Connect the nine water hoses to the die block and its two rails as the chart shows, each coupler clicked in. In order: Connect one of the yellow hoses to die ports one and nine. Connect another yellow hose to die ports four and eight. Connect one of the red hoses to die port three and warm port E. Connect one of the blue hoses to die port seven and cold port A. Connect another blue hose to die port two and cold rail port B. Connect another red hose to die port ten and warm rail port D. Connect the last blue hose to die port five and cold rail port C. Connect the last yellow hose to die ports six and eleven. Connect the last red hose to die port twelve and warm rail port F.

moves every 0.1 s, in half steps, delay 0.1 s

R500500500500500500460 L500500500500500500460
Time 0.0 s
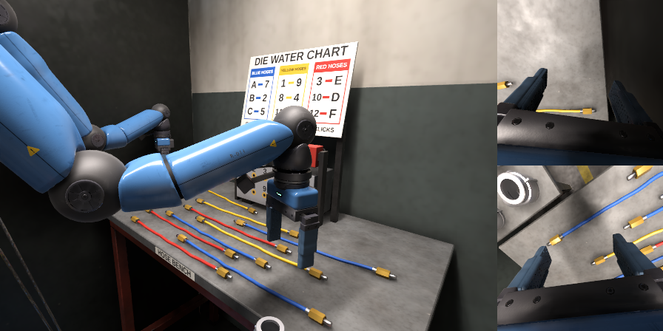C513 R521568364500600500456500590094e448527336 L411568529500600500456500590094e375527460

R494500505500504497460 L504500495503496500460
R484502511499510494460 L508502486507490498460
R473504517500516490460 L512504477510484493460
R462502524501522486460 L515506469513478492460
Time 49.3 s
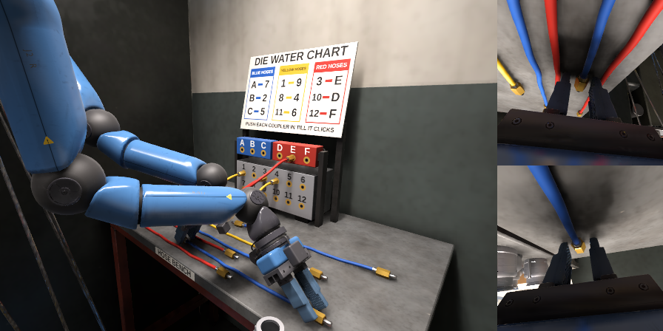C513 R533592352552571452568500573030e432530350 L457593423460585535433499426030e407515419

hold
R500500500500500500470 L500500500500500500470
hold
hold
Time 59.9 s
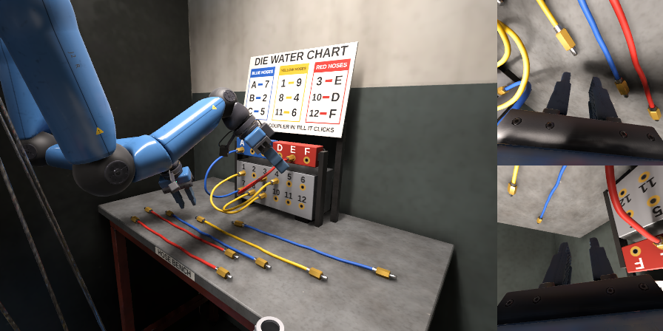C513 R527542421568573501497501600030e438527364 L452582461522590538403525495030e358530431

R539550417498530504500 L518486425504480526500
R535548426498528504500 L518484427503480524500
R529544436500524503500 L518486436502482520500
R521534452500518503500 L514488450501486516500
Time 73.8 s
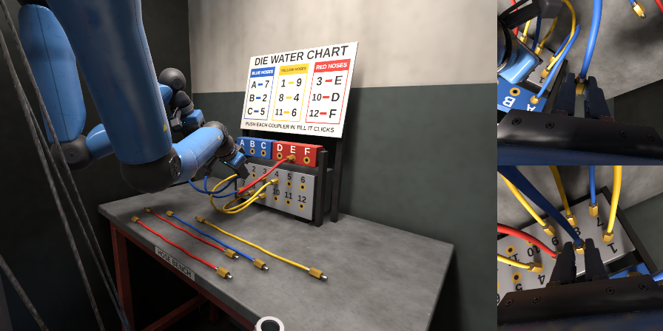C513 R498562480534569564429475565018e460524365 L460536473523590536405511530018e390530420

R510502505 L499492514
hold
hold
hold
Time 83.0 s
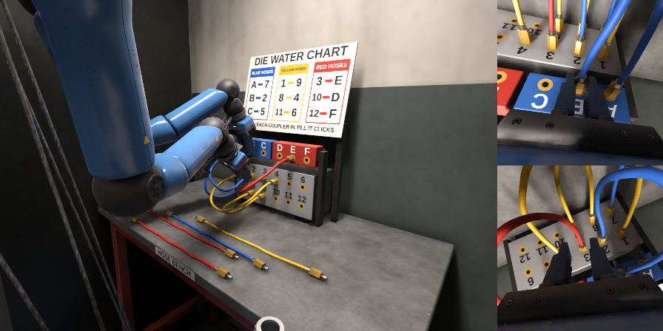C513 R499557459534569564428475565030e456529346 L503542488530590531427501568018e420522436

hold
R497498497 L497496497
R494496490500506500500 L497490497
R489492478499516501500 L493480495
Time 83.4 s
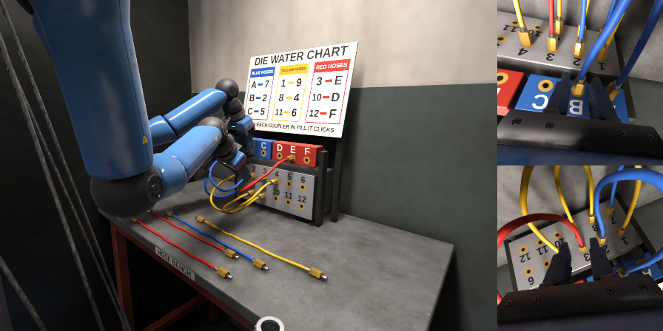C513 R498557459535568564428475565030e456529345 L502541487530590531427501568030e420522436

R479488465498524504500 L485468489500498500500
R473488455498528504500 L475462487501494501500
R473490446497532505500 L460464488504486502500
R476494443496534504500 L444474488506478500500
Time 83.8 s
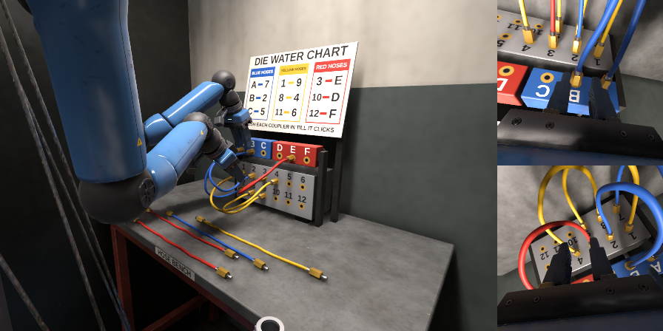C513 R494554450544570556443474578030e454530341 L498535485528590533424500566030e420522435

R482502444496534504500 L433488490506472500500
R488510444494532505500 L425496491507468502500
R495516446493532504500 L424506493507466502500
R499520448494530502500 L425512491507464502500
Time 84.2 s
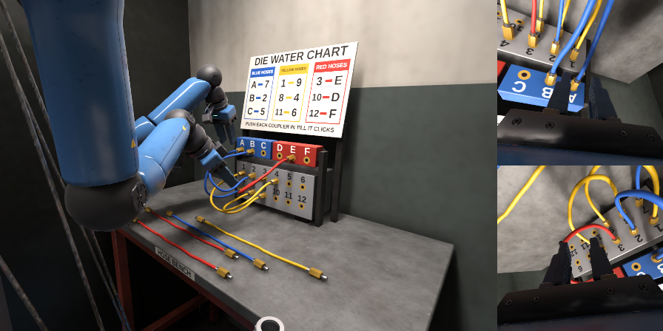C513 R490555438554574541465476590030e453530337 L483532483520588543412497547030e413525431

R500522449494530502500 L426518489507464502500
R500522449493530504500 L424524487506466500500
R500524449493528504500 L427532484506466500500
R500526449491528502500 L429538483506466500500
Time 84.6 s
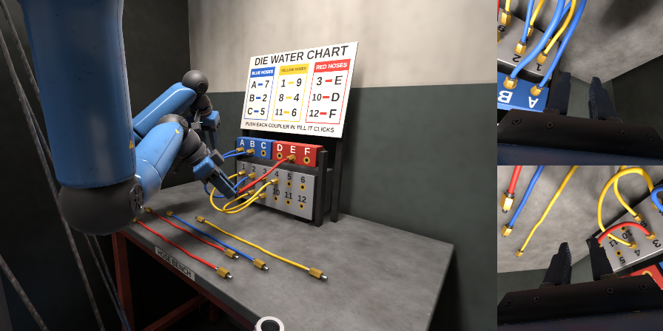C513 R490560426559577524487480597030e453530334 L466537480507586550403495522030e402529425

R501526451493528501500 L430542482506466500500
R501526451494528502500 L432546478506464500500
R501528451493528504500 L432550475506464500500
R500528449491528502500 L432552475504466502500
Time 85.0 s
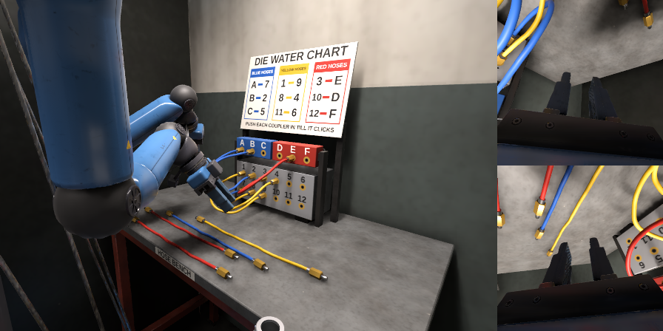C513 R490566415561579507509484598030e453530332 L451547476493584554400495495030e388530419

R499528450493526501500 L434552473504466502500
R499528450493526501500 L435554469506466500500
R499528450491528502500 L435556466506466500500
R497526452494528502500 L435558466504464499500
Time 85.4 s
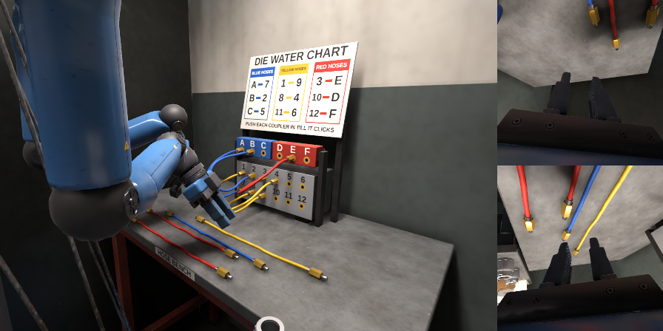C513 R490573404560579490529490595030e453530330 L436559470478581554405495469030e376530415

R496526453494528502500 L435560466504464499500
R494526452493528501500 L437560465504466499500
R493526453493528501500 L438558464504466499500
R493524456493526501500 L443556463503466500500
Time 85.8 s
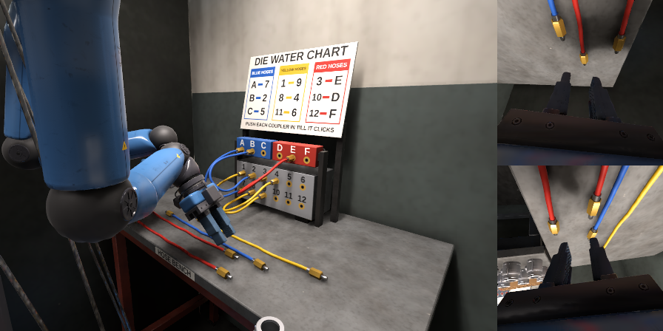C513 R489579393555579473549495587030e452530329 L421572462465580549417498445030e366528412

R492522461493522501500 L449550467503470500500
R493518468494518502500 L459542472503476500500
R496512477496514501500 L471530480503484500500
R498508486499510501500 L482518486503490500500
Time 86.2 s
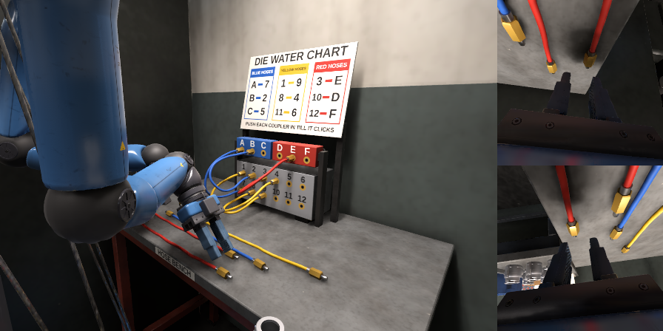C513 R488583385549578461563500578030e452530328 L411583455455578543431500428030e360526412

R499504493 L491508492500494500500
hold
hold
hold
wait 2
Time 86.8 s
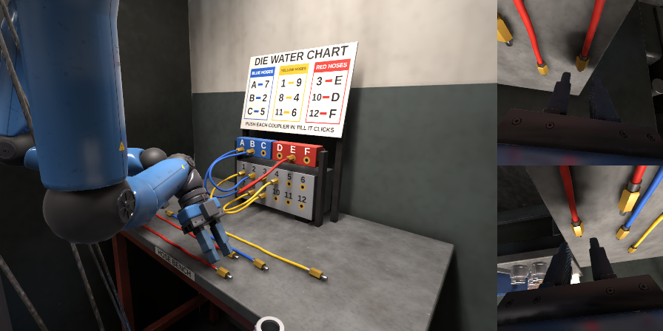C513 R487584384548578460565500576030e452530328 L409584454453578542433500426030e360526412

L501500501
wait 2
L500500500
hold
R500502500 L500502500
R500516500499504499500 L501516499
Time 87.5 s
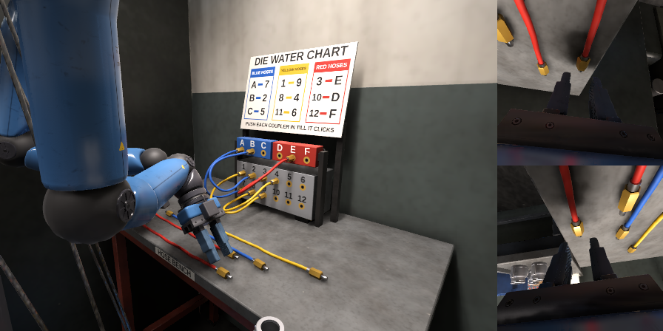C513 R487584384548578460565500576030e452530328 L410584454453578542433500426030e360526412

R500528500499506499500 L504528499
R501532501500504500500 L503532500500498500500
R500528503 L503528500
R499522501 L500522500
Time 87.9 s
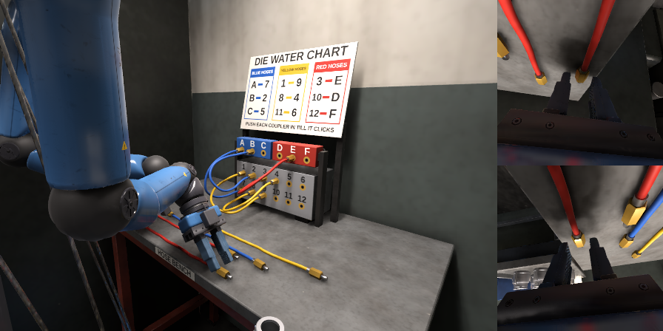C513 R488590384547578458567500574030e452530330 L410590454453578542433499425030e361527412

R499514499 L499514499
R499508499 L499506499
R500502500
hold
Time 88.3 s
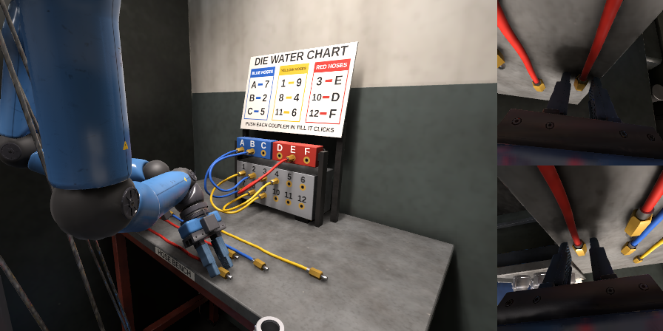C513 R488593384547578458567500574030e452530331 L410593454453578542433500425030e362527413

R500498500500500500470 L500500500500500500470
hold
hold
hold
hold
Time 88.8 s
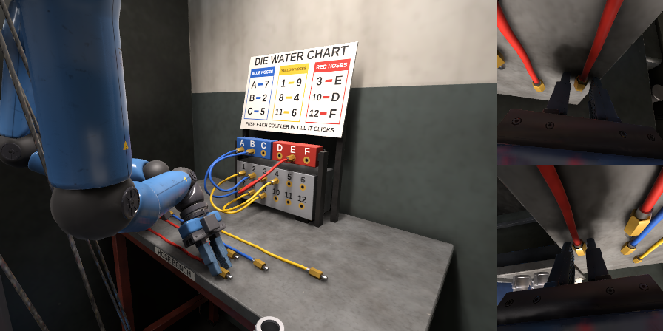C513 R487593384547578458567500574019e452530331 L410593454453578542433500425030e362527413

R500500500
hold
hold
R500480500 L500480500
R501462501 L503460500500502500500
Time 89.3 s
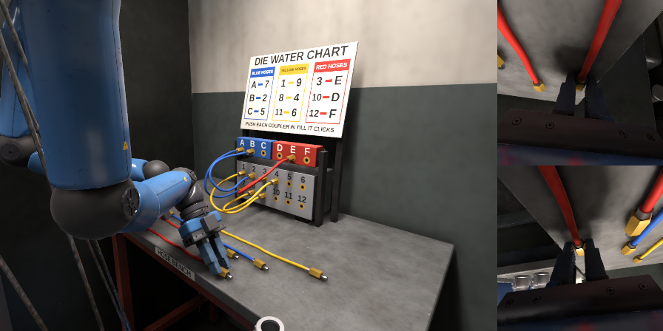C513 R487592384547578458567500574018e452530331 L410592454453578542433500425018e362527413

R511458509506494500500 L517454498500508497500
R524464521510486499500 L534456496499516496500
R536472535516480499500 L554458495499524496500
R544482544520476498500 L567458494499530493500
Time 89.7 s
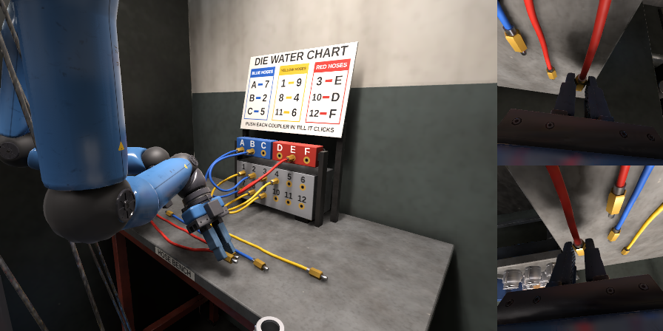C513 R491584387549580466561496579018e452530329 L415583453459579545427501432018e361527413

R548490548523474498500 L574460493498532491500
R548494548524472500500 L576462489498532494500
R547496549524472500500 L576462486499534496500
R545496551526472499500 L576462486499534496500
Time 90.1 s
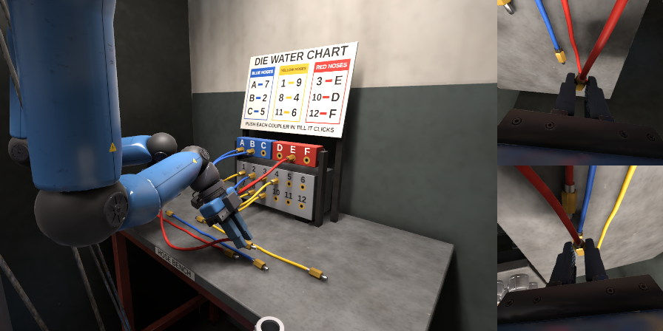C513 R502582398554584490545482588018e451530326 L432574451475581552412504452018e366528417

R542498551526472499500 L575462485499532496500
R540498550526472499500 L576460483497530497500
R538498552524472500500 L576460486499530499500
R538498552524472500500 L576462486499532499500
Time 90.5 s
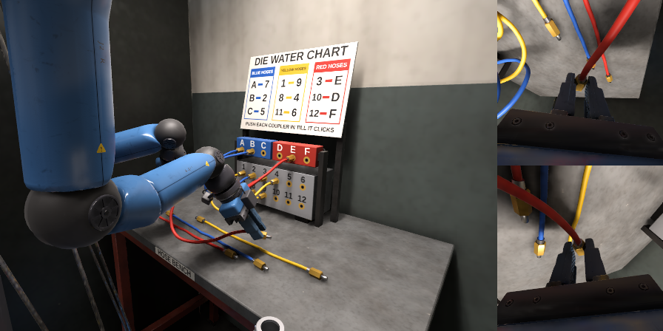C513 R511581409553583517526465590018e449530325 L449565448490583555403506475018e374530418

R535498552524472500500 L576464486499532499500
R531498550524472500500 L576462489500530497500
R528496550526472499500 L577464493501530499500
R525496550526472499500 L575466497503530500500
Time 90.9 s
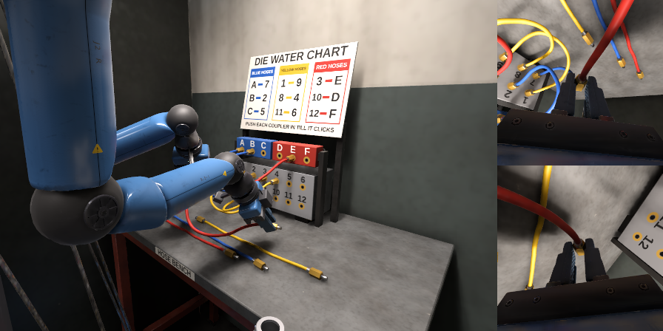C513 R519581420547578542507449586018e449530327 L466557445505583556400507498018e385530418

R522496552524472500500 L575470503503530500500
R520498552524472500500 L575472509503530500500
R515496550524472500500 L573474513503530500500
R513496550524472500500 L573476516504532499500
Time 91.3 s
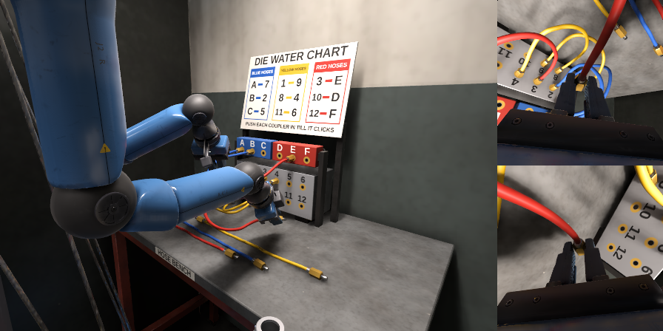C513 R523580432536567565489434575018e452530332 L482550446517582555403506522018e396530417

R508496551523472501500 L571478520504530499500
R503496551521472500500 L570478521504530499500
R497496551521470500500 L569480524506530500500
R491496553523470501500 L568482528506530500500
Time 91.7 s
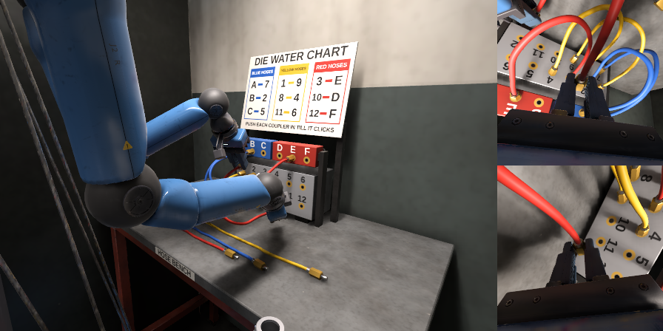C513 R525580443520555581475423558018e458530339 L498546451530580552410505544018e406528418

R482496558523472501500 L568482531506528500500
R475498559518472500500 L565484531506528500500
R470500556514476501500 L558488529506524500500
R472502549510480502500 L545490527504518499500
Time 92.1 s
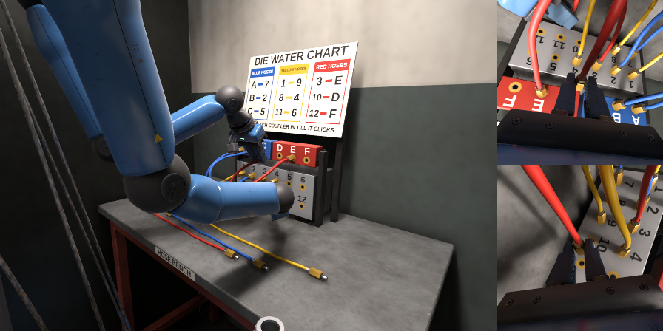C513 R521579456501542591465415539018e467528347 L513542457540578548422501562018e415526421

R484502536504488502500 L533494522501510499500
R499500523 L520496517501504499500
R502498511500498500500 L508496509
L501498501
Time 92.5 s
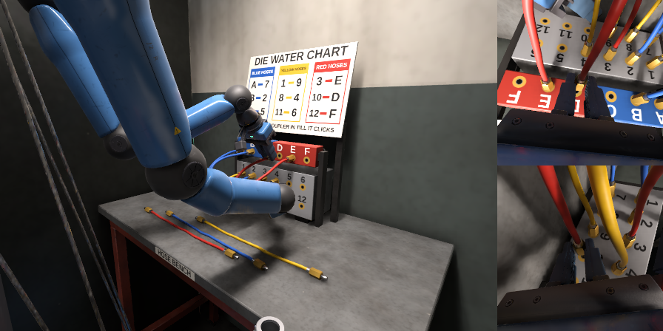C513 R519580463494539592463414534018e472526355 L520541462543577547426500567018e420524423

hold
hold
hold
R500500500
R505500503 L504502504
